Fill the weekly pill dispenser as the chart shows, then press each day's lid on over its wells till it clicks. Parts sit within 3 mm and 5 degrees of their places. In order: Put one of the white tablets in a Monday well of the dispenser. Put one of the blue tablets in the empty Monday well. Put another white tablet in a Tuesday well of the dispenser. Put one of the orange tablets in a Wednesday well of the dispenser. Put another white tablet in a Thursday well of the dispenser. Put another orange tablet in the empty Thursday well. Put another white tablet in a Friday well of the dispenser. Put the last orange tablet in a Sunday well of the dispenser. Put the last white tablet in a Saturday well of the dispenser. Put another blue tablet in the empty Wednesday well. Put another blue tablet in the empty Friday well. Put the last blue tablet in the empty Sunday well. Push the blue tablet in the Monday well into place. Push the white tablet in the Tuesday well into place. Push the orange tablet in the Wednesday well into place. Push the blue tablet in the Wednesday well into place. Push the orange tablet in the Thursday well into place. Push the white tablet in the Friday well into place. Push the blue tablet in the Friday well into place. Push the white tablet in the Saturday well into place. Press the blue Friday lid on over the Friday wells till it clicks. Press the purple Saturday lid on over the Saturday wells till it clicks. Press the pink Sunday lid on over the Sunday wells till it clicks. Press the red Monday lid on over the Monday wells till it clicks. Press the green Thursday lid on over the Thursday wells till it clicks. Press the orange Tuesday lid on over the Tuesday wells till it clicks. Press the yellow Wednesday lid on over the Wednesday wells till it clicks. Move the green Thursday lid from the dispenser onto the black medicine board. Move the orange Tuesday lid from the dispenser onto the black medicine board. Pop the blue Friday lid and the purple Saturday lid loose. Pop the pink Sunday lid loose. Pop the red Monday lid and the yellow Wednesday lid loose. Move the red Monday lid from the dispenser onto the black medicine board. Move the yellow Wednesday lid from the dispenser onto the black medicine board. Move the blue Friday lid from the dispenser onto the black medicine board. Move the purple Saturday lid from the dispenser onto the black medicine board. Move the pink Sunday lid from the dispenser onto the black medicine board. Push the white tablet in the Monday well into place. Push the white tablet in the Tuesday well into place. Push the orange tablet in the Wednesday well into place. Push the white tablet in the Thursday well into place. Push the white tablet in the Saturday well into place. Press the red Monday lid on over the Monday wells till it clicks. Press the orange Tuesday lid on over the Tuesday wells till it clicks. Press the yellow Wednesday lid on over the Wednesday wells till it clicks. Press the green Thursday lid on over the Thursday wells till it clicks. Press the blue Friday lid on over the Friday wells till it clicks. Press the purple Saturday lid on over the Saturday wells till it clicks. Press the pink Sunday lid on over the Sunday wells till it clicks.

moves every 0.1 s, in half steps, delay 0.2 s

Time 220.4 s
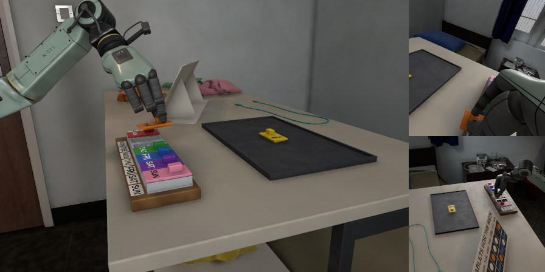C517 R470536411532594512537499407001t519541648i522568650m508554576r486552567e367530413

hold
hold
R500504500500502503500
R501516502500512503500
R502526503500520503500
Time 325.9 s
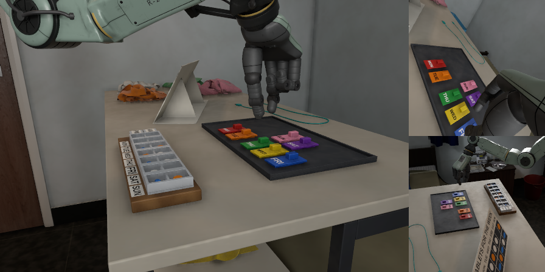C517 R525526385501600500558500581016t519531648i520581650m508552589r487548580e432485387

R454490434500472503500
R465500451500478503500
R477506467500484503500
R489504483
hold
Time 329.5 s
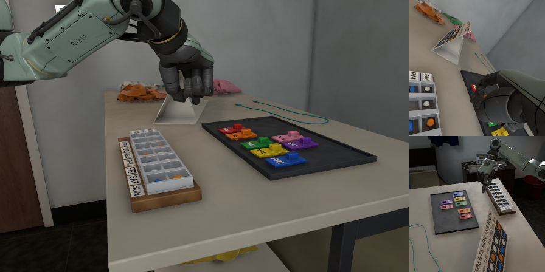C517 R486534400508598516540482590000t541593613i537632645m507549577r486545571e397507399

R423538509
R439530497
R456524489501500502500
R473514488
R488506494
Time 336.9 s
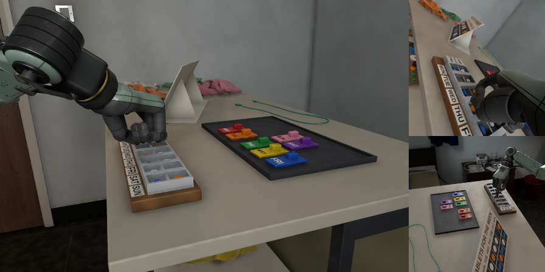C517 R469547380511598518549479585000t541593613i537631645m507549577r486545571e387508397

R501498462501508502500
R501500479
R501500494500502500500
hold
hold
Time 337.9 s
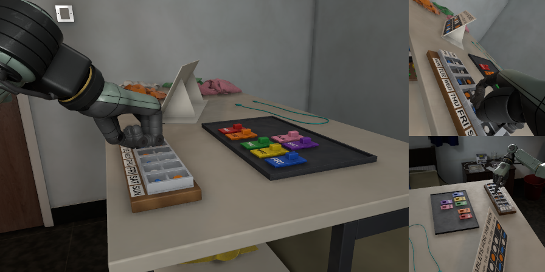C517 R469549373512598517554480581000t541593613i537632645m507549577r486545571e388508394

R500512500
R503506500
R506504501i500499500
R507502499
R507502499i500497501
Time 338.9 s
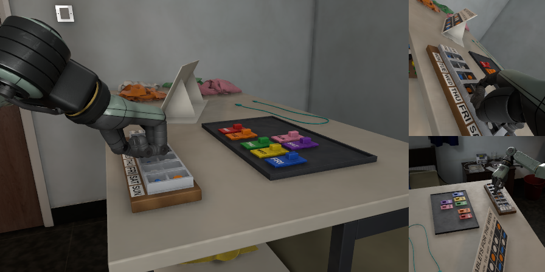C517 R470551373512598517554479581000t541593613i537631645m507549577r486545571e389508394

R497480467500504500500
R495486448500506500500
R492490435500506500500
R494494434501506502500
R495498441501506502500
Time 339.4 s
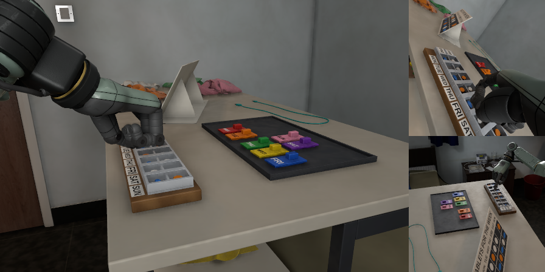C517 R469545362513598516558479579000t541593613i537631646m507549577r486545571e391506388

R496502455500504500500
R497504470498504501500
R498504484
hold
R500500500499500498500
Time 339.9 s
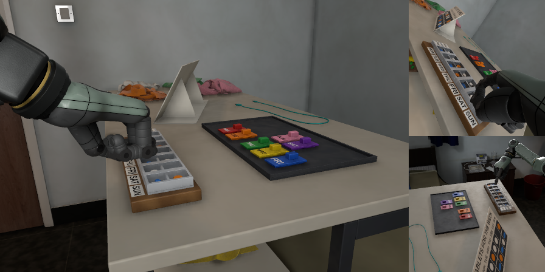C517 R468545351512598517561479577000t541593613i537631646m507549577r486545571e393503382

hold
R500502503
R501512502
R501524502
R501528502
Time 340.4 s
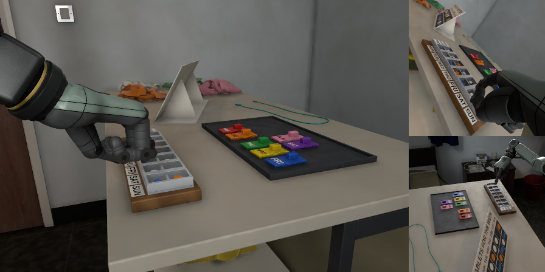C517 R468547351513598516561479577000t541593613i537631646m507549577r486545571e393504382

R501526502
R500518500
R500510500
R499506498
hold
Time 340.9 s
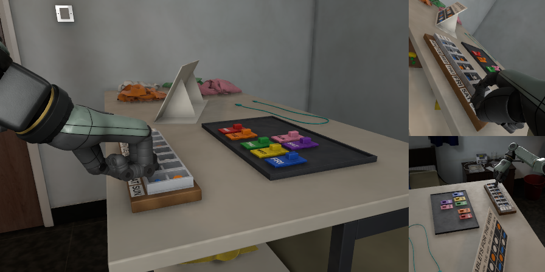C517 R468552351513598516561479577000t541593613i537632645m507549577r486545571e393504382

R497502500
hold
R499498498
R500492500
R500480500i499497500
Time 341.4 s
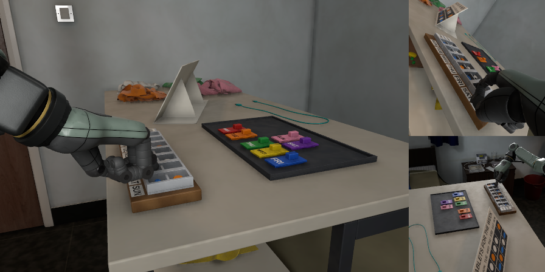C517 R468552351513598517561479577000t541593613i537633645m507549577r486545571e393504382

R501470502
R512464509497502502500i500501500
R525460519495504504500
R539452531492506506500
R549444538489508509500
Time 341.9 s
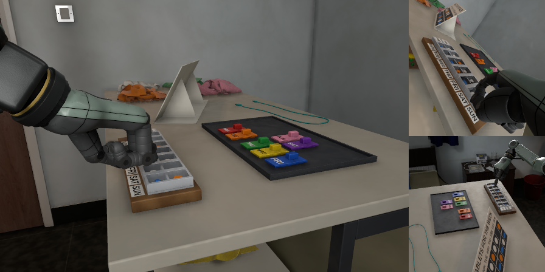C517 R470545352512598515562481576000t541593613i537632645m507549577r486545571e394504383

R559438543490508510500
R560438545490508510500
R555446541491508507500
R549458538492508506500
R539474531495506506500
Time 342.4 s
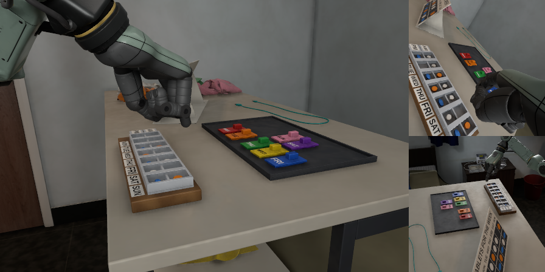C517 R485528363503600503569495572000t541593613i537632645m507549577r486545571e403502386

R529488521496504505500
R515496509
hold
hold
hold
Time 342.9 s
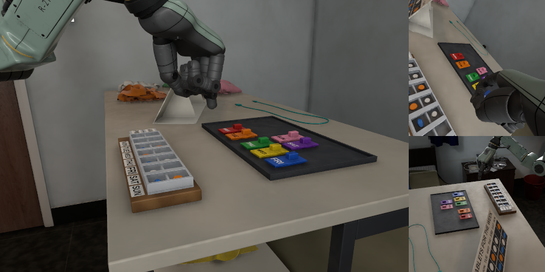C517 R492524368499600500572501570000t541593613i537632645m507549577r486545571e408500387

hold
Rt500498502i499499500
Rt499482518i495498501m501500502
Rt492445536i489496502m501501506r500501503
Rt486413533i488495503m501502509r500501505
Rt483416516i489495502m501501507r500501506
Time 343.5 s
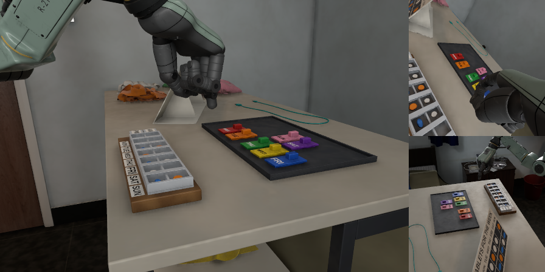C517 R492524368500600500571500570000t541584624i534631646m507549578r486545571e408500387

Rt485445499i493496501m500502506r500502505
Rt491474495m500502504r500502504
hold
hold
Rm500501501
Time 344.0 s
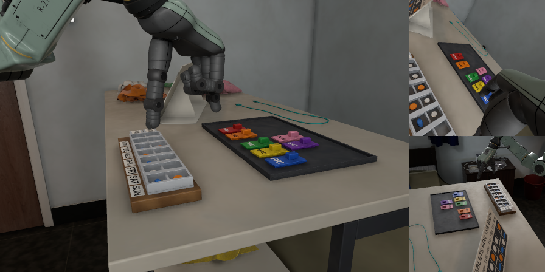C517 R492524368500600500571500570082t520487648i520625648m508552589r486548579e408500387

R502498506t500506501i500492502
R508494524500504500500t500510501i500489501
R516492543500506500500t500512501i500487501
R524498567500510500500t500512500i500489500
R529504583500512500500t500511500i500490500
R531510592499512498500t500511500i500490500
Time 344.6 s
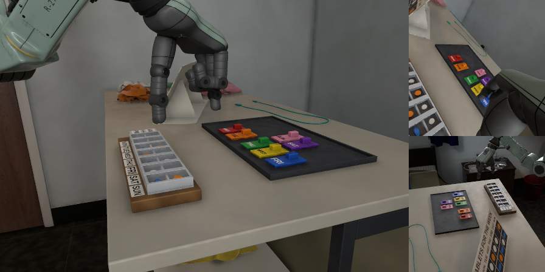C517 R495523377499600500575500566062t520500649i520610650m508553590r486548580e408501391

R534514595499514498500t500511500i500489500
R534518595502514499500t500511500i500489500
R532520594502514499500t500510500i500489500
R534522593502514499500t500510500i500489500
R535522594500514497500t499509500i500489500
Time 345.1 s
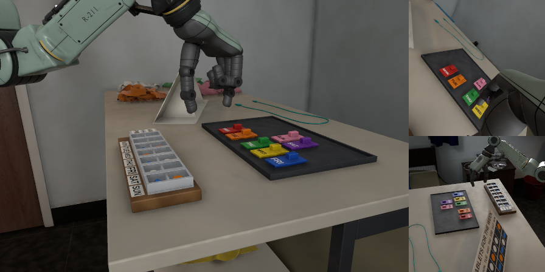C517 R503527400499600500582501557039t520516649i520595650m508553590r486548580e406504403

R532524594499514498500t500509500i500495500
R532528594500514500500t500508500i500495500
R534528593502514499500t500503500
R533528588500514497500t500499500i499500500
R530528581500512497500t500504499i500495499m500500499r500500499
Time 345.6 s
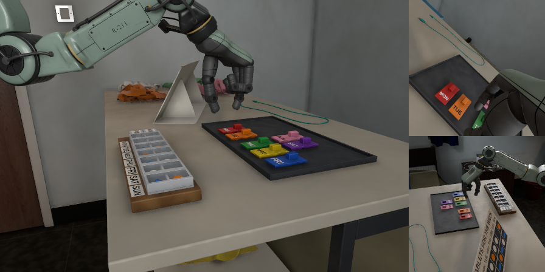C517 R513534426499600499589501546020t520529649i520583650m508553590r486548580e408504412

R525526572502510499500t500502500i500499500m500499500r500500501
R519522554502508499500t500503499i500496499m500500499r501500500
R513518533502506499500t500508498i501492498m500500497r500500498
R507510515t500500501i500501500m500501500r500501500
Rt500498501r500500501
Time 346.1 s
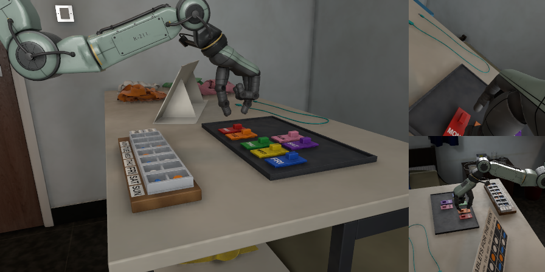C517 R520541445499600500593501537015t520532648i520580649m508552589r487548580e411502419

Rm500500502
hold
R500504500
R499516498499502498500
R499530498
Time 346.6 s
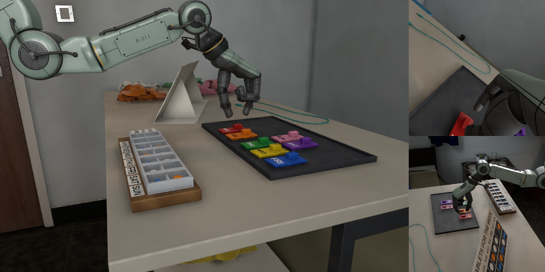C517 R521542446500600500593500536017t520531649i520581650m508553589r487548580e411502419

R499532498
R500526500
R500518500
R500510500
hold
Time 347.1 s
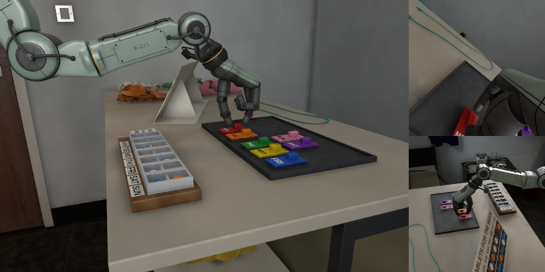C517 R521549446500600500594500535017t520531649i520581650m508553589r487548580e409503419

hold
Rt500501500i500501500
Rt500504500i500498500
Rt500505500i500497500
Rt500505500
Rt500504500i500497500
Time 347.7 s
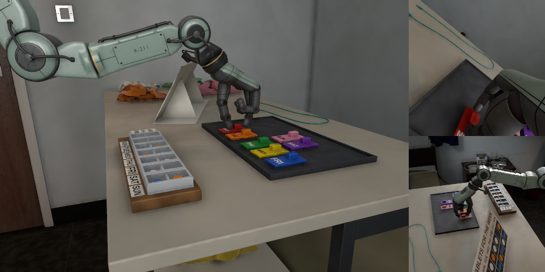C517 R521550446500600500594500535014t520533649i520581650m508553589r487548580e409503419

Rt500504500i500497500
Rt500504500i500496500
Rt500504500
Rt500503499r500500499
Rt500509497i501492498m500500497r500500497
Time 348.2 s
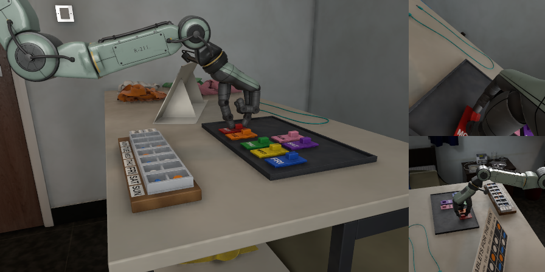C517 R521549446500600500594500535007t520539649i521577650m508552589r487548580e409503419

Rt501514495i502486496m500500496r500500496
R500494500r500500496
R500482500t501514496i502485496m500500496r500500496
R488472494m500500496r500500497
R468470485m500500496r500500497
R445470472t502515496m500500496r500501497
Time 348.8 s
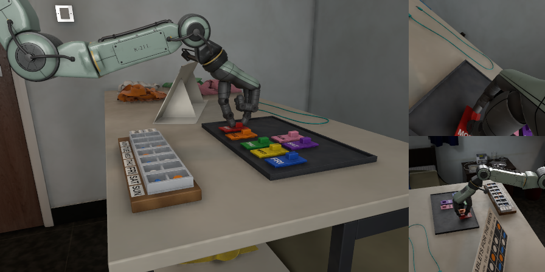C517 R520547446500600500594500535005t519540648i521576650m508553584r487548574e409503419

R429470464500502500500
R418474460m500500496r500501497
R414478458500502503500
R414480458500502503500m500501497r499501497
R414482458
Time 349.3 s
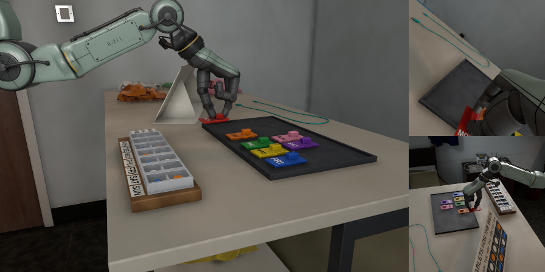C517 R502539437501600500594499534005t519540649i521576650m508553578r487550570e391509415

R413486456500502503500
R413490456i502485495r500501499
R418496460
R428502462500502503500
R444508470
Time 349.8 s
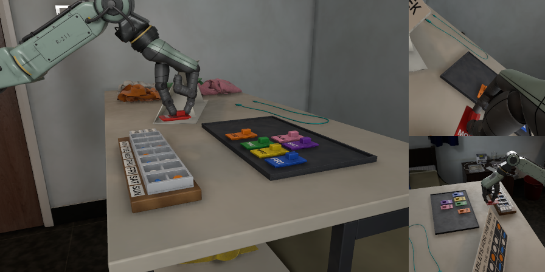C517 R479535426501600500595499532006t519540649i521576650m508554576r486551567e370511413

R461512479
R479510489
R492504496
hold
hold
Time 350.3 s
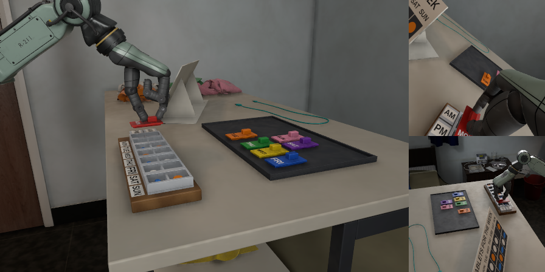C517 R467537420500600500595500532006t519540649i521576650m508554576r486551567e360511414

R497516500500504500500
R494530499500508500500
R496528501
R498518501
R500512500
